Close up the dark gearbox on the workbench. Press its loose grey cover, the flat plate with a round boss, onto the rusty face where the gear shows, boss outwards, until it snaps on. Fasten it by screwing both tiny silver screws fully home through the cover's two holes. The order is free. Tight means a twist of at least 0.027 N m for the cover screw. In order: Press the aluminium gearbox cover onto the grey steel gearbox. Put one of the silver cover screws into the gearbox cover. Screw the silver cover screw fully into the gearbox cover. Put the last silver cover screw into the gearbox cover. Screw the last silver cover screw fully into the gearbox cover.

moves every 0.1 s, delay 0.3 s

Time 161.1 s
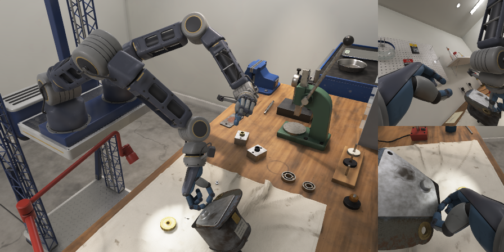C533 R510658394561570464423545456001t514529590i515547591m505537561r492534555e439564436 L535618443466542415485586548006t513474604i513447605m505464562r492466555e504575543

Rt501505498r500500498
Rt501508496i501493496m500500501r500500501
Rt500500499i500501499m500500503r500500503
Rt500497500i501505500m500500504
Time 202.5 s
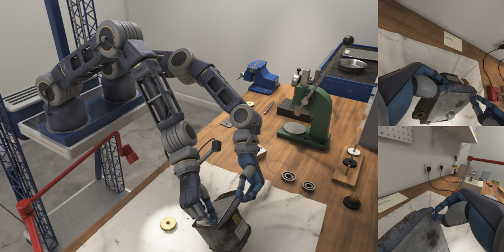C533 R511637365559572463454492411000t511530604i514548605m506538552r492536547e448559453 L530637383441528424431434530000t513466604i517455604m505455605r490455602e494595495

R499499501527533482500
R499499501530537480500
R499499501531538479500 L496506500
R500499501531538479500e489529466
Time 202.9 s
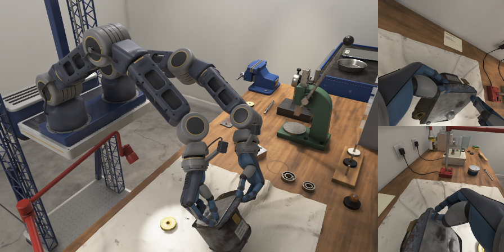C533 R511637365559571462425531441000t512530605i513548605m506538552r492536547e443561442 L530637383441528424431434529000t513466604i517455604m505455605r490455602e494595495

R500499501531537479500e485535461
R499499500532537479500e485538465
R499499500532538479500e486538470
R499499500531538480500e484535473
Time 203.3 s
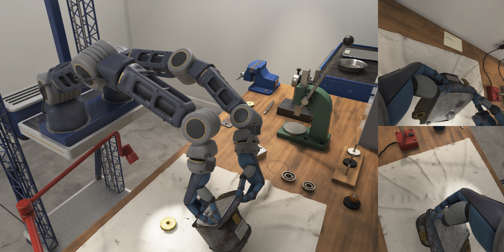C533 R512637366559571461427567511000t513530605i513548605m506538552r492536547e437573428 L530637383441528424431434529000t514466604i517455604m505455605r490455602e494595495

R499499500531537480500e478529475
R499499500523527485500
R499498500510512493500
Lt503462475i499518490r501506497
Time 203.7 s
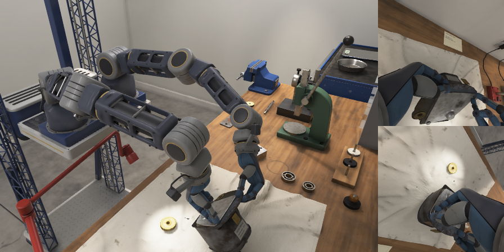C533 R511637365559571461474562574000t513530605i513548605m506538552r492536547e429587415 L530637383441528424431434530000t513466604i517455604m505455605r490455602e494595495

L497505500
R500499501t502509497
Rt501504499i501495499
Rt500499500i500501500 Li498517491
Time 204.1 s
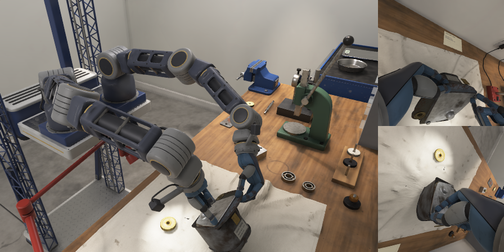C533 R511637365559571462486555582000t513531605i513549605m506538552r492536547e427589413 L530637383441528424431434530000t513466604i518455604m505455605r490455602e494595495

Rt500498500i500502500
Rt500496500i499504500
R500499501
hold
Ri500502500
hold
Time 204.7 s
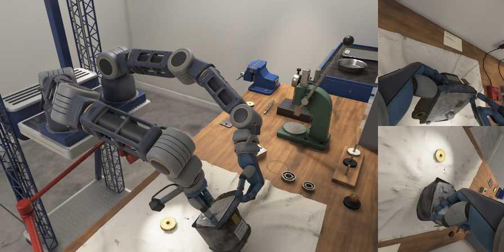C533 R511637365559571461486556582005t512528605i513552605m506538552r492536547e427588414 L530637383441528424431434529000t513466604i518455604m505455605r490455602e494595495

R499498502497497502500t501497500i500504500m500500502r500499504
R497497503493491505500t500499500m500499506
R496495504490488506500t500495500i499504500m500499504r500500506
R495494504489487506500i500502500m500499506r500499505
R495495503492490505500m499501503r500499504
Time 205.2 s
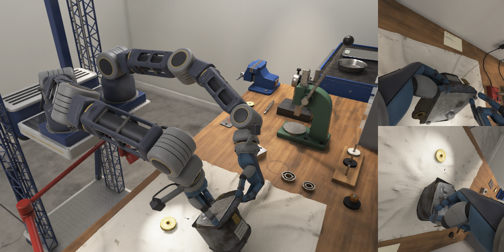C533 R511636365559571461481558579008t513526605i513554605m506538553r492535548e428587414 L530637383441528424431434529000t513466604i518455604m505455605r490455602e494595495

Rm499501503r500499503
R499498501m500500502
Rm500500502
hold
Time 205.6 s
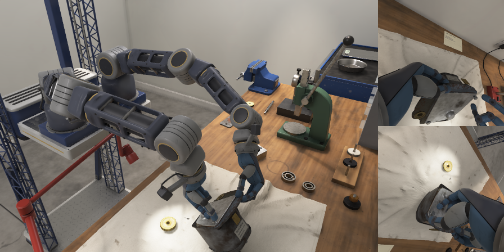C533 R509635366559571462464566567013t512522605i513557605m505537559r492534554e427584415 L530637383441528424431434529000t513466604i518455604m505455605r490455602e494595495

Rt500499500i499502500m500500501
Rt500491501i499510501m500500501
Rt500480501i499522501
Rt500472499i500527499
Rt501475497i501522497
hold
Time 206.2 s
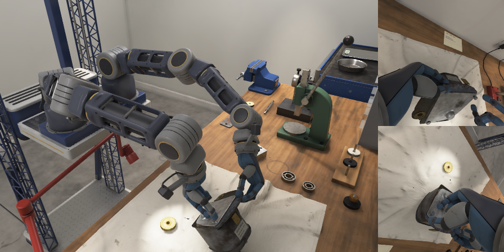C533 R509634366559571462464566567020t512518605i512563606m505537562r492534555e427584415 L530637383441528424431434529000t513466604i518455604m505455605r490455602e494595495

Rt500493498
hold
hold
hold
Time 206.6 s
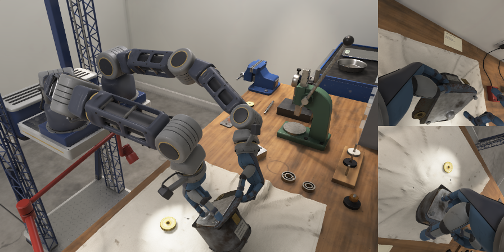C533 R509634366559571462465566567058t513491603i513586605m505537562r492534555e427584415 L530637383441528424431434529000t513466604i518455604m505455605r490455602e494595495

hold
hold
hold
hold
hold
hold
hold
hold
hold
hold
Lt504462475r500505497
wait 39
Lt504461474r501504498
hold
hold
hold
hold
hold
hold
hold
Lr500503499
hold
hold
hold
hold
R499500501488486508500t501503501i500498501
R499500501476472515500t501509500i500491498
R500499502472467518500t501514495i500488493
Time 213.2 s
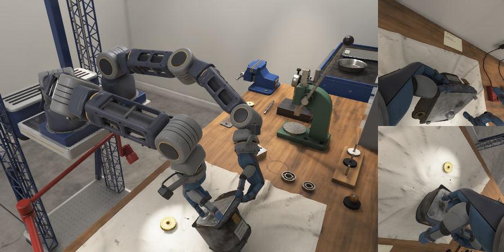C533 R509634366559571462465566567060t512490603i513587604m505537562r492534555e427584415 L530637383441528424431434529000t513466604i518455604m505455605r490454602e494595495

R499500501473468518500t500516489i500488489 L496505500501500500500
R499500501473468518500t500512488i500490488
R499500500473467518500t500511491i500490493
R499500500473467518500t501510495i501490496
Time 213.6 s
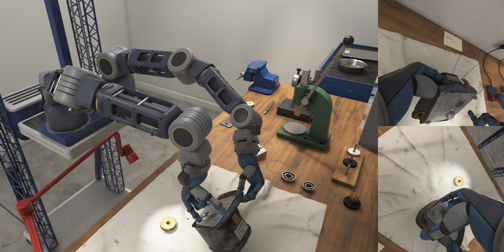C533 R510635366559571461432569522043t513501602i513576601m505537562r492534555e430577420 L530637383441528424431434529000t513466604i518455604m505455605r490454602e494595495

R499500500473468518500t501509498i501491499e497483508
R499499501473468517500t501512499i502488499
R499499500473468517500i501495500
R499499500472468518500t500506500i500495500
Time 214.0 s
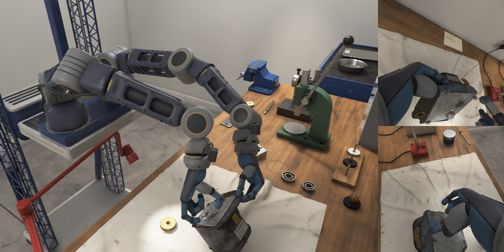C533 R509635366559571462420544459023t514515591i513564592m505537562r492534555e429568424 L530637383441528424431434529000t514466604i518455605m505454605r490454602e494595496

R500499500474470516500t500504500i500497500
R500499500485481510500t499494500
Rt500496500
R499499500499499500500t500501500
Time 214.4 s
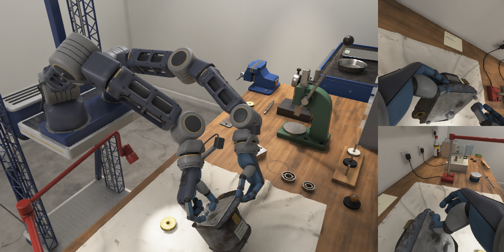C533 R509636366559571461446498416009t514524590i514556592m505537562r492534555e428561428 L530637384441528424431434529000t514466604i518455605m505454605r490454602e494595496

Rt501503500
Rt500504500
R500499501501501499500t500501499i500497499
R502501500504505497500i500499499
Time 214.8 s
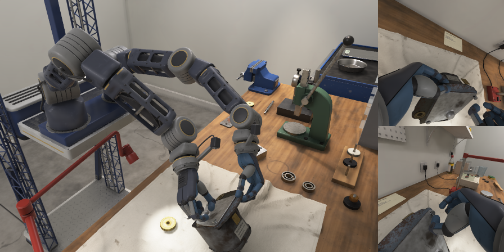C533 R510636366559571462457488411010t514523591i515554591m505537562r492534555e428561428 L530637383442528424431434529000t514466604i518455605m505454605r490454602e494595496

R504504498507509495500t501503498i501496498m500500499r500500499
R505505497508510495500t500500501i500501500m500500501r500500501
R504504498507509496500t500502500i500498500m500499500r500500499
R502504498505506497500t500500501i499502502m500500501r500500501
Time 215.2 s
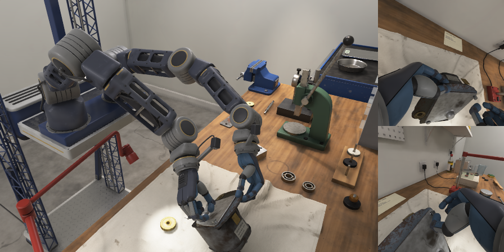C533 R510636366559571462452493413007t514525590i515552591m505537562r492534555e429563428 L530637384442528424431434529000t514466604i518455605m505454605r490454602e494595496

R501502498503503498500
R501501499
hold
hold
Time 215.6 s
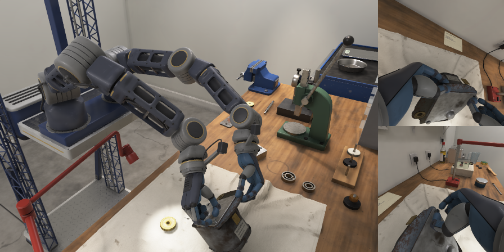C533 R512639364559571462442504419005t514526590i515552591m505537562r492534555e431566427 L530637383442528424431434529000t514466604i518455605m505454605r490454602e494595496

Rt500505500i501495500
hold
Ri501494500
Rt500498500i500494500
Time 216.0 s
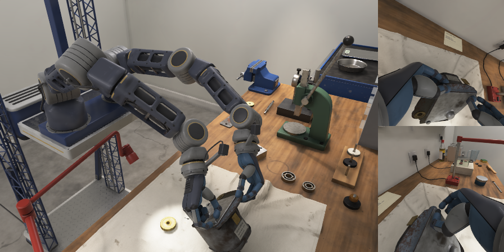C533 R513639364559571462442504419006t515526590i515553592m505537562r492534556e432567427 L530637383442528424431434529000t514466604i518455605m505454605r490454602e494595496

Rt500501499i500497498r500500499
Rt501504497i501495496m500500497r500500497
R500499501502503498500t501509495i501493494
R500499501513517491500t501508496i501494496e501512494
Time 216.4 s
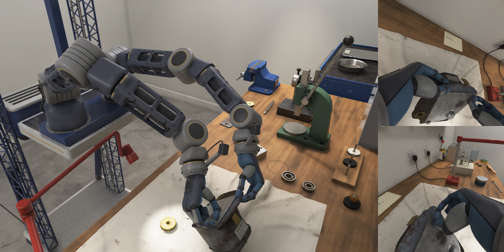C533 R512639364559571462442504419001t514528591i515548593m505537562r492534556e431566427 L530637384442528424431434529000t514466604i518455605m505454605r490454602e494595496

R500499501525531483500t501508496i502492496m500500497r500500498
R500499501531537479500r500500498
R500498501532538479500m500500497r500500498
R500498501532539479500m500500497r500500498
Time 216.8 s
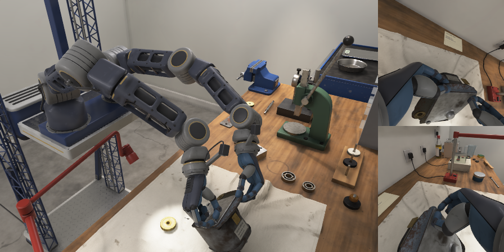C533 R513639364559571461430521432000t514529590i515548592m505537560r492534553e432571424 L530637384442528424431434529000t514466604i518455605m505454605r490454602e494595496

R500498501532539479500
R500498501532538479500m500500498r500500498
R500498501529535480500t502506498i500494497
R500498501518522488500t501502499i500498499m500500501r500501500
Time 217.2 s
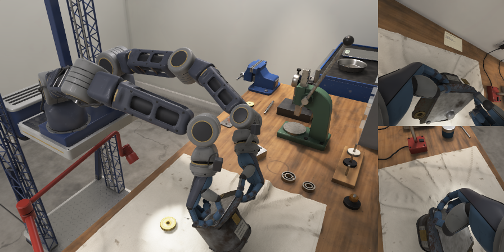C533 R513639365559571461423563499000t514530590i517547592m505537556r492534551e435582421 L530637384442528424431434529000t514466604i518455605m505454605r490454602e494595496

Rt500499500i500501500r500500501
R499499501501501499500t499496500i500503500
Rt499496500i500503500
hold
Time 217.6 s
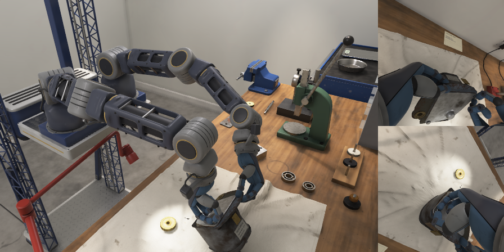C533 R513639365559571461449570550000t514530590i517548592m505537555r492534549e436589419 L530637384442528424431434529000t514466604i518455605m505454605r490454602e494595496

Rt500499500i500503500m500500501r500500501
R499499500i499502499m500500503r500500503
R499499500497497502500t501500501m500500504r500500504
R498499501486484509500i499501500m500500504r500500504
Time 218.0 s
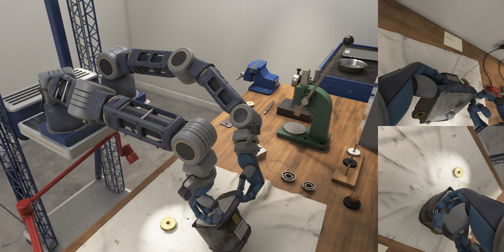C533 R513639365559571462449570551005t514526590i517551592m505537556r492534550e435589419 L530637383441528424431434529000t514466604i518455605m505454605r490454602e494595496

R498499502474469516500i499500500m500500503
R498499501469463520500m500500502
R498499500468462521500i499500500 Lt505461474i498519490r500504499
R498499500468462522500m500500501
